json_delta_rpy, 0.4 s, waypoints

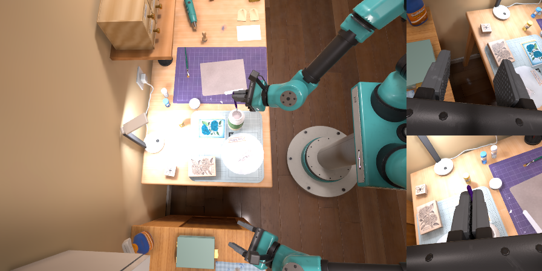R 721 -14 331, 88 -14 -46, -15 -99 0, 2. L 692 445 352, 83 -31 -47, -34 -94 0, 56. Camera 755 340 1118, 9 -25 -97, -99 -9 -7

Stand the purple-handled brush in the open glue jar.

{"right": {"position": {"x": -8.8, "y": 2.4, "z": -103.6}, "grip": 0.01}, "left": {"position": {"x": 0.1, "y": 0.0, "z": 0.0}}}
